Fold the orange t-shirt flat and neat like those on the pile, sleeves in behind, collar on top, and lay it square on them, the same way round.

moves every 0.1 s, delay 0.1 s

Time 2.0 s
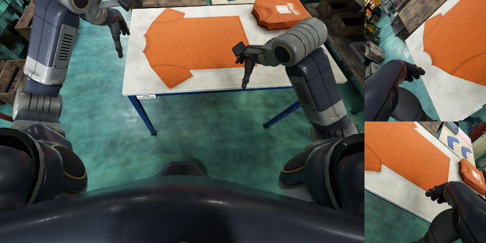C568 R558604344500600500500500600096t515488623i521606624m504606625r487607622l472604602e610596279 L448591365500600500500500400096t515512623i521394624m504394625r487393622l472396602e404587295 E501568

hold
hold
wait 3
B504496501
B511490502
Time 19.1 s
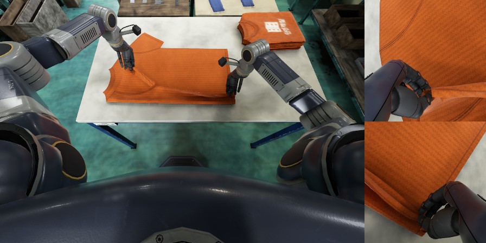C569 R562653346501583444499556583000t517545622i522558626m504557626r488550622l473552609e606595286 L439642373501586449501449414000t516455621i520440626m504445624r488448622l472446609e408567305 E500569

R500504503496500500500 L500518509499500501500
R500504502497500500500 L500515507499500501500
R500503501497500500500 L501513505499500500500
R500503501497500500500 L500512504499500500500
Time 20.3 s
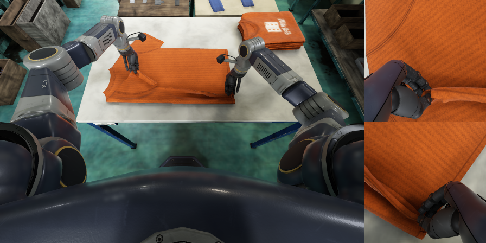C569 R562656348501577436499564577000t517545622i522558626m504557626r488550622l473552609e602594292 L439655379501584446501446416000t516455621i520440626m504445624r488448622l472446609e421575311 E500569

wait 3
R500499500t501521490l500501500 L500499499t502481491
R500499500501500500500t500512495i499487495m500495497r500503500l499504500 L500499499501500500500t501490496i500512496m500502499r500497500l500497500
R500499501t498496500i499497498m500501499r500507500l499508500 L500499500502500500500t499504501i501503499m500496501r500492500l501494500
R500499501501500499500t498490502i499501499m500503500r500509500l500507500 L500499500502500500500t499512503i501499500m500494501l500493500
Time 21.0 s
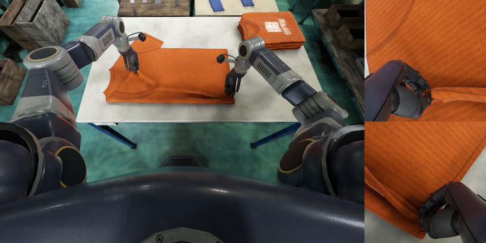C569 R562656348501577436499564577000t517545622i522558626m504557626r488551622l473553609e602594292 L439655379501584446501446416000t516455622i520440626m504445624r488448622l472446609e421575311 E500569

R499499502t498483502i499507499m500509500r500508499l500510500 L500499501502500500500t499518503i501494500m500489501r500490500l500491500
R499499502501500500500t498488502i500505500m500505500r500506500l501506500 L499499502502500500500t499513502i500496500m500495500r500496500l500494500
R500498503502500501500t499488501i500509500m500509500r500509500l500509500 L500499502502500500500t500511500i500492500m500492500r500491500l500490500
R501498503t500497500i500503500m500503500r500506501l500505500 L500498502502500500500t500502500i500498500m500498500r500496500l500495500
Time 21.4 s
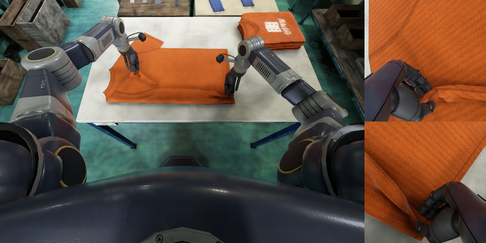C569 R562656349501578437499563578017t515531624i521563625m504563625r488560621l472563609e602594293 L439655381501586449501449414019t515470625i521437626m504436625r488437622l473436609e420575311 E500569

R500499504501500500500t500493500i500508500m500508500r500510500l500509500 L500498502502500500500t500506500i500492500m500492500r500491500l500491500
R499499505502500500500t500498500i500503500m500502500r500504500l500504500 L500498503503500500500t500502500i500497500m500497500r500497500l500497500
R500498507505500500500t500494500i500506500m500506500r500506500l500506500 L500498505505500500500t500506500i500494500m500494500r500494500l500494500
R500497509507500500500t500497500i500503500m500502500l500503500 L500498508507500500500t500503500i500497500m500498500r500498500l500498500
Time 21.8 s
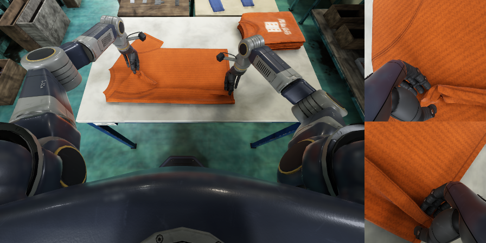C569 R562656351501579439499561579031t515524625i521570625m504570625r488570622l472572609e601594293 L439654382501588452501452412031t515476624i521430626m504430625r488430622l473428609e420575311 E500569

R500497512507500500500t500496500i500504500m500504500r500504500l500504500 L500497511508500500500t500504500i500496500m500496500r500496500l500496500
R500497515507500500500t500497500m500503500r500503500l500503500 L500497512508500500500t500503500i500497500r500497500l500497500e502498503
R500497518508500500500t501497500i500503500m500503500r500503500l500503500 L500497513508500500500t500503500i500497500m500497500r500497500l500497500
R500497519508500500500t501497500i500503500m500503500r500503500l500503500e498495506 L500496514508500500500t500503500i500497500m500497500r500497500l500497500
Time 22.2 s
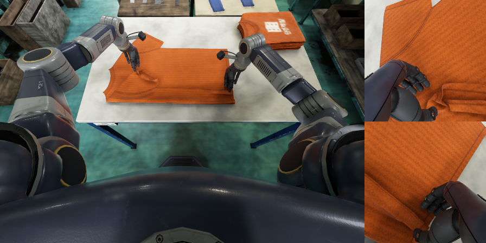C569 R562655357501585447499553585038t514520625i521574625m504574625r488574622l472576609e601594293 L439654388500592462501462408039t515480624i521426626m504426625r488426622l472424609e418574310 E500569

R500496518508500500500 L500495512507500500500
R500495517508500500500 L500495509507500500500t500502500
R500493515509500500500t500499500 L500493506508500500500
R500491514511500500500 L499491504508500500500
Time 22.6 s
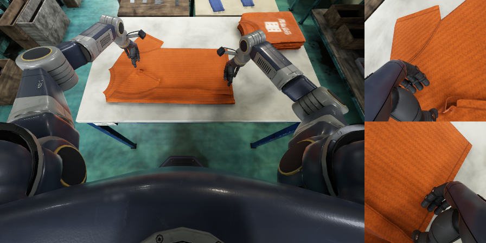C569 R562654366500591458499542591044t515518625i521577625m504577625r488577622l472579609e601592295 L439652394500596472501472404044t515482624i521423626m504423625r488423622l472421609e418574310 E500569

R500488513512500500500 L500488502507500500500
R500485513511500500500 L500486501507500500500
R500481513511500500500 L500483502507500500500
R501478513511500500500 L500480502507500500500e490489496
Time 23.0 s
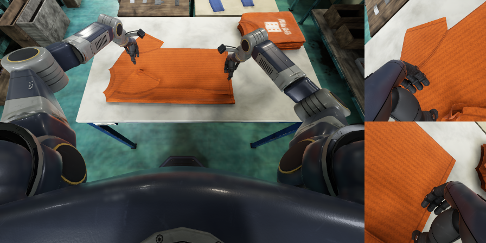C569 R562649374500596473498527596044t515517625i521577625m504577625r488577622l472579609e602592293 L439648396500599483501483401045t515483624i521423626m504423625r488423622l472421609e412572308 E500569

R501476513511500500500 L500477501507500500500
R501474513511500500500e505493500 L500475500507500500500
R501472513512500500500e506492500 L500474499507500499500
R501473512511500500500 L500475498506500500500
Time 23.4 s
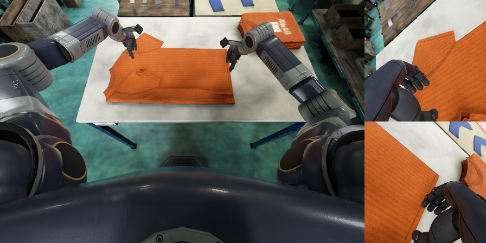C569 R562639380500599490498510599044t515517625i521577625m504577625r488577622l472579609e605591292 L439638398500600494501494400045t515483624i521423626m504423625r488423622l472421609e407567305 E500569

R500483506506500500500 L500484498504500500500
hold
R500499500
hold
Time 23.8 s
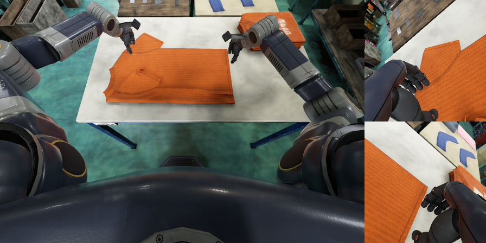C569 R563632385500600500498500600044t515517625i521577625m504577625r488577622l472579609e606589292 L439631398500600500501500400045t515483624i521423626m504423625r488423622l472421609e403564303 E500569

R500500497 L501500497
R499503484497500500500 L502504488
R499506472494500500500 L502508478
R499507468493500500500 L503510474e489501490
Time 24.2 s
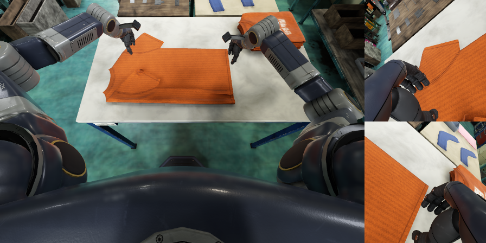C569 R562632382500600498498502600044t515517625i521577625m504577625r488577622l472579609e607590291 L439633396500600500501500400045t515483624i521423626m504423625r488423622l472421609e402564301 E500569

R499509468492500500500 L503510475e491500492
R500509471492500500500 L503511477e492502492
R500509473492500500500 L503512479
R499509474492500500500e503501494 L503512480
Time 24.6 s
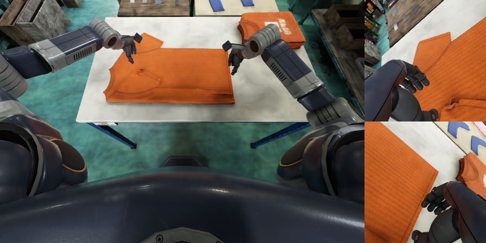C569 R562636369500599487499513599044t515517625i521577625m504577625r488577622l472579609e609592286 L441637386500600500501500400045t515483624i521423626m504423625r488423622l472421609e397564297 E500569

R499509476492500500500e503500496 L502512482
R500509479492500500500e501501497 L502512484
R500510481492500500500e499502498 L502512486
R500510485492500500500e499501500 L501513488
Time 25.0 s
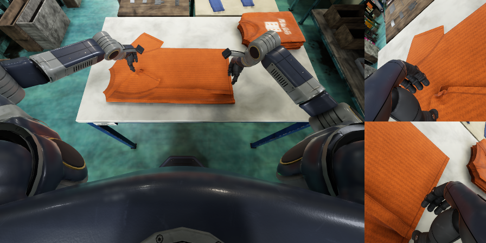C569 R562640358500597475499525597044t515517625i521577625m504577625r488577622l472579609e611593283 L442643378500600500501500400045t515483624i521423626m504423625r488423622l472421609e394567293 E500569

R500510487493500500500 L501514490
R500510489493500500500 L501514492
R500510492494500500500 L501516493
R500512493 L500517494
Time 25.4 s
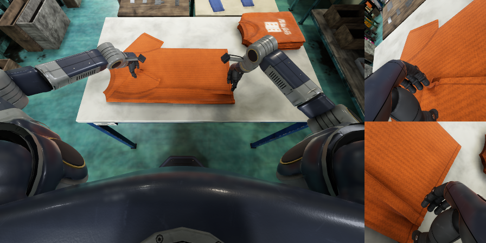C569 R562645352500594465499535594044t515517625i521577625m504577625r488577622l472579609e610594282 L443649374500600500501500400045t515483624i521423626m504423625r488423622l472421609e394572291 E500569

R500513493498500500500 L500517495
R500514494 L500514496
R500514495499500500500 L500510497
R500513496499500500500 L500505501
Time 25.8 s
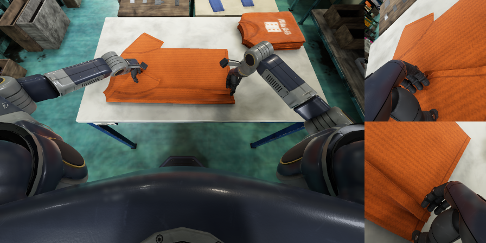C569 R562651349501592461499539592044t515517625i521577625m504577625r488577622l472579609e609597281 L443656372500600500501500400045t515483624i521423626m504423625r488423622l472421609e394577290 E500569

R500511496498500500500 L500501505e505497508
R500509497 L501500510
R500506498499500500500 L501500515
R500503499 L500500520
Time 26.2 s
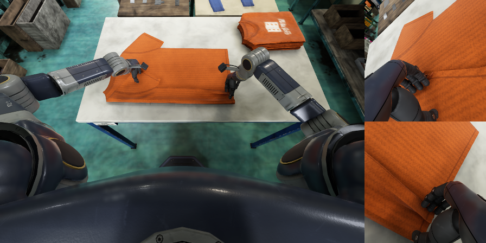C569 R562656348501591458499542591044t515517625i521577625m504577625r488577622l472579609e608599280 L443658375500600500501500400045t515483624i521423626m504423625r488423622l472421609e396577292 E500569

R500500501 L500499523
R500500502 L500499524
R500500504 L500499525e518498517
R500499505 L500499525e520499518
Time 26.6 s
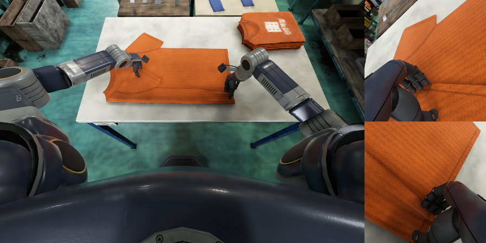C569 R562657348501591458499542591044t515517625i521577625m504577625r488577622l472579609e608599281 L443658385500600500501500400045t515483624i521423626m504423625r488423622l472421609e402577298 E500569

R500499506 L500499525e521501516
R500499506 L500500523
R500499507t500501500i500499500m500499500r500499500 L500499520
R500499507502500500500 L500499515
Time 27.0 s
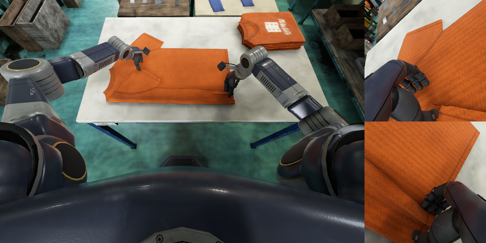C569 R562657351500591458499542591044t515517625i521577625m504577625r488577622l472579609e606598283 L442659396500600500501500400045t515483624i521423626m504423625r488423622l472421609e410577305 E500569

R500497506505500500500i500501500m501500500r500498500l500498500e502498501 L500499512t500499500i500501500r500503500l500503500
R500495507508500500500t500505499i500498500m500499500 L500497509t501494500i500503500m500501500r500506500l500506500
R501492509510500500500t500503500i500497500m500497500r500498500l500497500 L499493506t500497500m500503500r500503500l500502500
R501489510510500500500t500506499i500497500m500498500r500498500 L498488504t501494500i500503500m500502500r500504500l500504500
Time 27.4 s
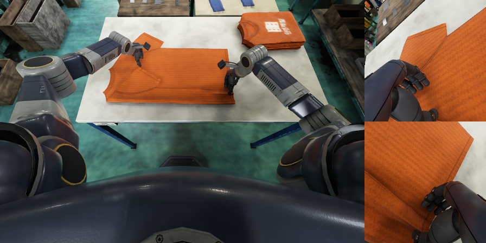C569 R562656355501593464499536593042t515519624i521576625m504576625r488576622l472578609e607597283 L442658402500600500501500400043t515482624i521424626m504423625r488425622l472424609e416578308 E500569

R501486511510500500500t500501500i500498500m500497500r500497500l500497500 L498485504t500499500i500503500m500503500r499500500l500500499
R502484512510500500500t500503500i500498500m500499500 L498481503t500497500m500501500r499500500l500501500
R502483513510500500500t500508498i500495499m500497499r500497500l500497500 L498479502t500493499i500505499m500502500r500501500l500501500
R502482514510500500500t500501500i500499500m500499500 L497477501t500499500i500502500m500501500e497487503
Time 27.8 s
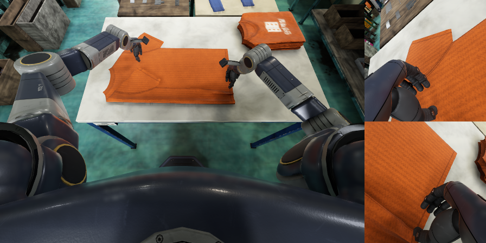C569 R563650361500598479498521598035t515523624i521573625m504573625r488573622l472575609e608598281 L442652405500600500501500400036t515478624i521428626m504426625r487428622l472426609e415576308 E500569

R501482514509500500500t500506499i500496500m500497500 L497478500t500494499i500504499m500502500
R501489508506500500500t500496502i500500501m500499501 L498486500t500503500i500499500m500502500
R500496502t500502500i500498500m500499500 Lm500502500
Rt500496501i500501500
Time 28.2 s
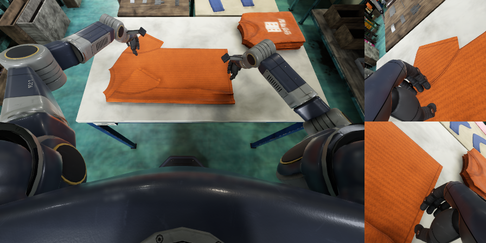C569 R563644367500600491498509600027t515528624i521569625m504570625r488571622l472573609e609597281 L440644406500600500501500400028t515473624i521432625m504428625r487429622l472427609e413571309 E500569

hold
L500499498
hold
hold
R500500498
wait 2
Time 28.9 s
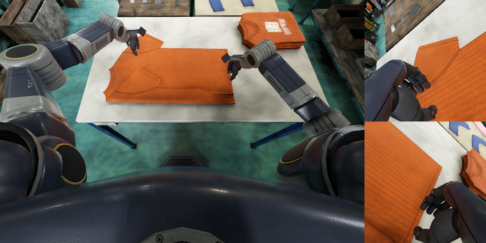C569 R563644367500600491498509600031t515524624i521570625m504570625r488571622l472573609e609597280 L440644406500600500501500400032t515477624i521430625m504429625r488429622l472427609e413571308 E500569

hold
B503499500
B510499500
B520500500
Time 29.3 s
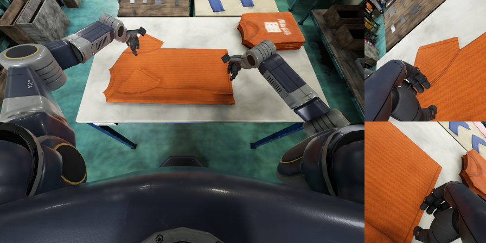C569 R564644367500600491498509600031t515524624i521570625m504570625r488571622l472573609e609597281 L440644406500600500501500400032t515477624i521430625m504429625r488429622l472427609e413571309 E500569

B529500500
B537500500
B543500499
B547500499
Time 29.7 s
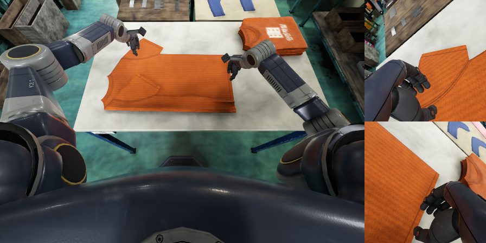C569 R563644368500600491498509600031t515524624i521570625m504570625r488571622l472573609e609597279 L440644406500600500501500400032t515477624i521430625m504429625r488429622l472427609e414571307 E500569

R500499498 B549500500
B548500500
B545500500
B541500500
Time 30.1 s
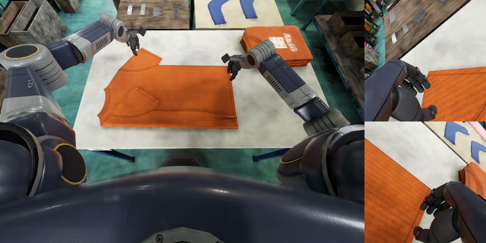C569 R563644367500600491498509600031t515524624i521570625m504570625r488571622l472573609e609597277 L440644406500600500501500400032t515477624i521430625m504429625r488429622l472427609e413571305 E500569

B534500499
B526500499
B516500500
B507500500
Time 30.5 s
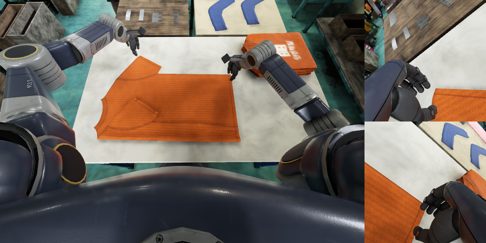C569 R563644366500600491498509600031t515524624i521570625m504570625r488571622l472573609e609597278 L440644405500600500501500400032t515477624i521430625m504429625r488429622l472427609e413570306 E500569

hold
hold
hold
hold
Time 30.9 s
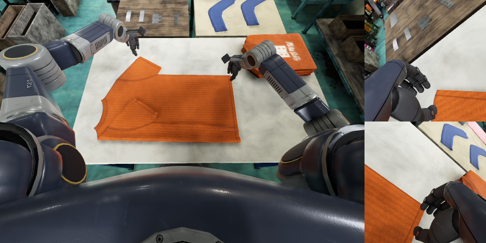C569 R563644367500600492498508600031t515524624i521570625m504570625r488571622l472573609e609597280 L440644406500600500501500400032t515477624i521430625m504429625r488429622l472427609e413571309 E500569

hold
hold
hold
hold
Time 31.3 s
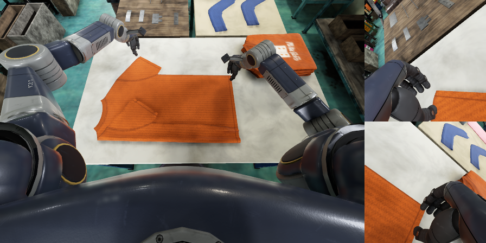C569 R563644367500600491498509600031t515524624i521570625m504570625r488571622l472573609e609597280 L441644406500600500501500400032t515477624i521430625m504429625r488429622l472427609e413571308 E500569

hold
R500501501 L500501499
R500502504501500500500 L499504500
R501503506502500500500 L499506501
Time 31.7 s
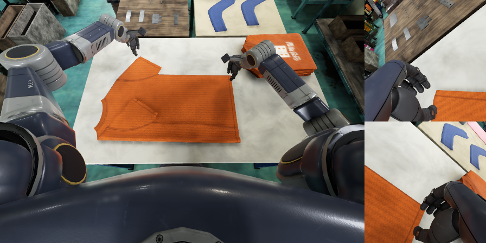C569 R563645368500600492498508600031t515524624i521570625m504570625r488571622l472573609e609597280 L440645406500600500501500400032t515477624i521430625m504429625r488429622l472427609e413571309 E500569

R501505507502500500500 L498507501
R501507508502500500500 L498508501
R501508508503500500500 L498510502
R501510508503500500500 L499512502
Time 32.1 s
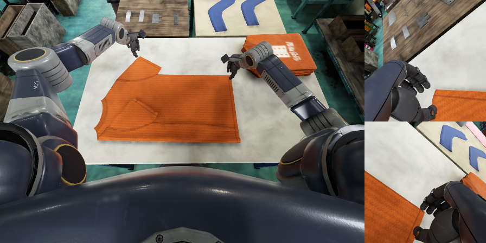C569 R564647371500600494498506600031t515524624i521570625m504570625r488571622l472573609e608598281 L440648407500600500501500400032t515477624i521430625m504429625r488429622l472427609e415573309 E500569

R501511507503500500500 L499512501
R501512506503500500500 L499512500
R500513504503500500500 L499512499
R500513502 L499512498
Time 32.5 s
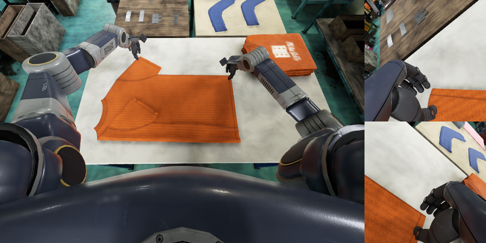C569 R564653375500600498498502600031t515524624i521570625m504570625r488571622l472573609e606600281 L439654408500600500501500400032t515477624i521430625m504429625r488429622l472427609e419577310 E500569

R500513501 L500512498
R500513501e497501502 L500510499
R500511500 L500508498
R500508500 L500506498
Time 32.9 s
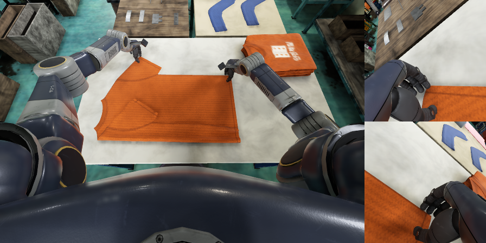C569 R564659376500600500498500600031t515524624i521570625m504570625r488571622l472573609e604602281 L439660408500600500501500400032t515477624i521430625m504429625r488429622l472427609e422581310 E500569

R499506499 L500504498
R500503499 Lr500502500l500502500
Lt500495500i500501500m500501500r500505500l500505500
Lt500492499i500503500m500502500
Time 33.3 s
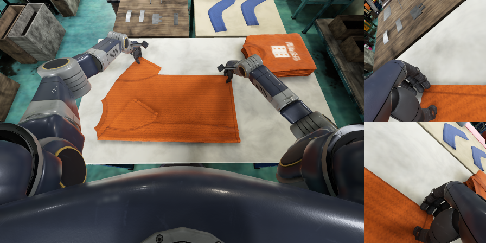C569 R564661376500600500498500600031t515524624i521570625m504570625r488571622l472573609e603603281 L439661408500600500501500400032t515477624i521430625m504429625r488430622l472428609e423582310 E500569

Rt500499500
Lt500496499i500503500m500502500r500502500l500502500
Lt500499500m500502500r500503500l500503500
Rr500498500l501498500 Lt500501500
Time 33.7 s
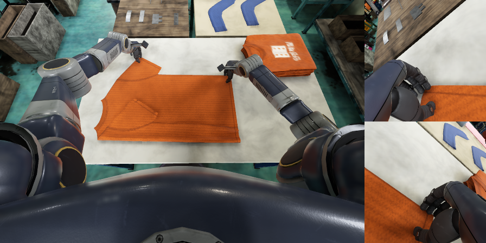C569 R564661377500600500498500600032t515523624i521570625m504570625r488571622l472573609e603603281 L439661408500600500501500400023t515470623i521433625m504432625r488435622l472433609e423582310 E500569

R500502498t500506499i500498500m500499500r500495500l501495500 L500501497t500502501r500501500l501500500
R500502497t501513497i500494499m500497499 Lt500504501i500498500r500497500l500497500
R500502496t502522494i500489498m500495499 L500501496t500499500i500501500r500501500l500501500
Rt503526491i500487496m500493498r500498500l500498500 L500501495t501493498i500504499m500502499
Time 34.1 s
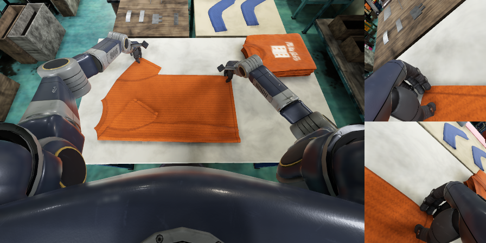C569 R564661376500600500498500600022t516530623i521567625m504568624r488566622l473568609e603603281 L439661408500600501501501400024t515472624i521433625m504433625r488435622l472433609e423582310 E500569

R500500497t502520493i500489497m500493499r500497500l500497500 L500501495t501486497i500508499m500504499
R500500497t501511496i499492498m500494499r500496500l500496500 Lt502480493i499510497m500506498
R500500497i499492498r500496500l500496500 L500500496t502479492i499511497m500506498r500501500l500501500
R500500497m500497500r500496500l500496500 L500500495t502484493i500509497m500506498r500502500l500503500
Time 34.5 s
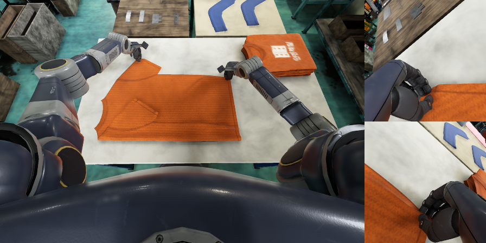C569 R564661375500600500498500600000t517546619i521560623m504561623r488563622l473565609e603604280 L439661407500600500501500400007t516460621i521440623m504436624r488437622l472435609e422582309 E500569

R500500497t500507498i500491498m500497500r500496500l500496500 Lt501491496i500507498r500503500
R500500497t501509497 L500500497t501494498i500508498m500504500r500503500l500503500
R500500497t501510496i500489497m500497499r500498500l500498500 L500500496t501494498r500503500l500502500
R500501497t501512495i500488496m500496499r500498500l500498500 Lt501493497i499509497m500503500r500503500l500503500
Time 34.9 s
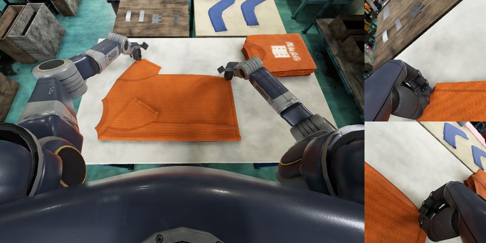C569 R564661374500600500498500600000t517546620i521560624m504559623r488558622l473560609e604604279 L439661406500600500501500400000t516450617i521442623m504443622r488441622l472439609e420582309 E500569

R500501497l500498500 L500500496t502492497i499510497m500503500r500503500
R500501497t501513494i499487495m500496499r500498500 Lt502491496i499511496m500503499l501503500
R500501497t501515493i499485495m500495498l500498500 L500501496t502490496i500512496m500503499r500502500
R500501497r500498500 L500501496i500513496m500504499r500502500l500502500
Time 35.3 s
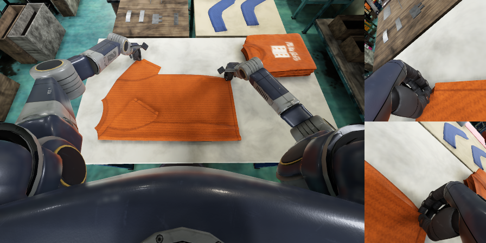C569 R564661374500600500498500600000t517546620i521560625m504557624r488556622l473558609e604604278 L439661406500600500501500400000t516449618i520442624m504445623r488444622l472442609e419582308 E500569

R500501497 L500501496t502490495
R500502497t501516492i498484494m500495498l500499500 Lt502489495i499513495r500502500l500502500
Rr500499500 L500501497i499514495m501504499r500502500l500502500
Lt503488495
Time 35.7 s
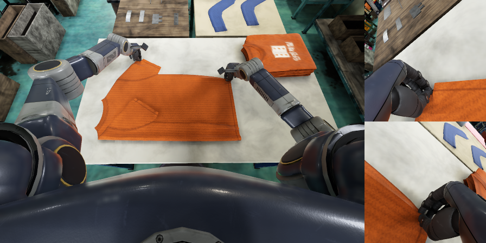C569 R564661373500600500498500600000t516546620i521560625m504557624r488555622l472557609e604605278 L439661405500600500501500400000t515449618i521443625m504446623r488446622l472444609e418581308 E500569

Lt503488494
Rt502517492m501495498 Lt503487493i498514494m500504498r500501500l500502500
Li498515494r500501500
Rl500499500
Rr500499500 Lr500501500
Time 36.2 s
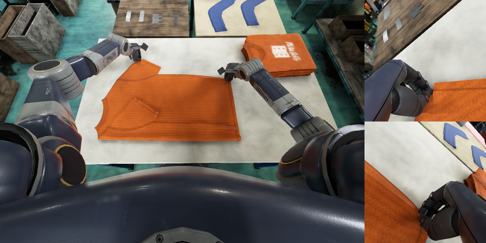C569 R564661373500600500498500600000t516547620i520560625m504557624r488554622l472556609e604605278 L439661405500600500501500400000t515448619i520443625m504447623r488448622l472447609e418581308 E500569

Ri500483494m500494498
hold
R500502499
Rt502518492r500499500l500499500
Ri498483494
Rt502518491m501494497 L500501498
R500501498500500500500t502518491m501493497 L500497497e498495501
R500499498501500500500t502519491i498482493r500499500l500499500 L500492496501500500500
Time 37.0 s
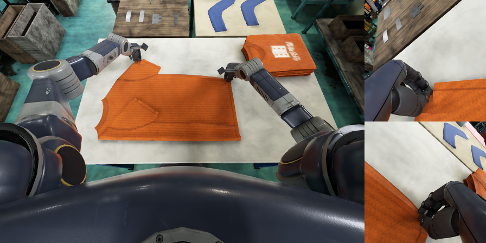C569 R564661373500600500498500600000t516547621i522559626m504556624r488553622l472555609e604605278 L439661405500600500501500400000t515448619i520443625m504447623r488449622l472447609e418581308 E500569

R500497498502500500500 L500486495502500500500
R500494497502500500500m500493497 L500482493502500500500
R500492497502500500500 L500479492502500500500
R500492497503500500500t503519490m500492497r500499500l500499500 L500478490502500500500t500511506i501503500m500500502r500504500l500504500
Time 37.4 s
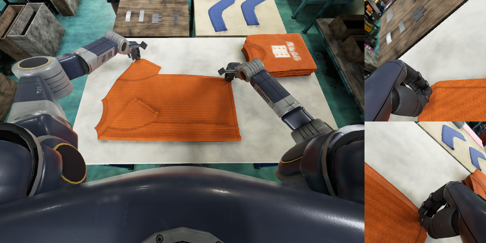C569 R564659372500600502498498600000t516547621i521560626m504556625r488552622l472554609e604605276 L439656403500600502501502400000t515448619i520443625m504447623r488449622l472447609e413577306 E500569

R500492496503500500500 L500477489503500500500t500509506i501504500m500501502e484483494
R500491496504500500500i499481493 L500476487503500500500i500505500m500502502r500504500e483483492
R500491495504500500500t503520490 L500474484503500500500t500504501m500500501r500498500l501498500
R500491494504500500500e503500493 L501474482503500500500t501488495i499509497m500504498
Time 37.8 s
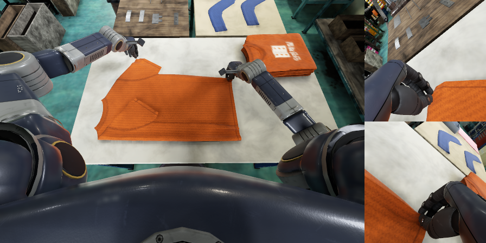C569 R564656371500600507498493600000t516547621i521560626m503555625r488551622l472553609e605606273 L439646399500600507501507400000t515457624i521445626m504448625r488452622l472450609e405570302 E500569

R500494495i499480492r500499500 L500482487502500500500t502484494i499510496m500505498
R500497498501500500500l500499500 Lt501494498i500505498m500502499
Rm501492496 L501500499t501498500i500503499m500501500
R500500500 L501501500500500500500t500499500i500503499
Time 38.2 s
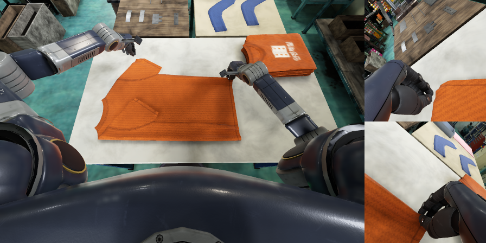C569 R565654370500599511498489599000t515547622i520559626m503555625r488550622l472553609e606607271 L439639394500599510501510401000t515455623i521446626m504449625r487449622l473448609e399567299 E500569

hold
Lt500498499
hold
L500500499
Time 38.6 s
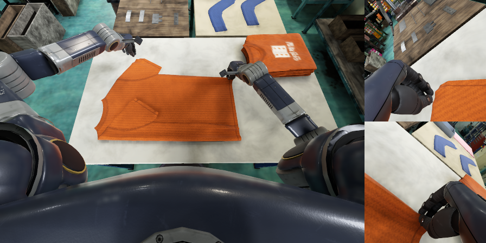C569 R564654370500599511498489599000t515547622i520559626m504555625r488550622l472552609e606607270 L439639394500600510501510401000t515456624i521446626m504449625r487449622l473448610e399567298 E500569

L501503501t500500499i500501499m500499499r500498500l500498500
L502506503499500500500t500504500i500499500m500497500r500496500l500496500
L502507504498500500500t500510501i500491501m500490501r500490500l500492500
L501508503498500500500t500506501i500497500m500494501r500494500l500495500
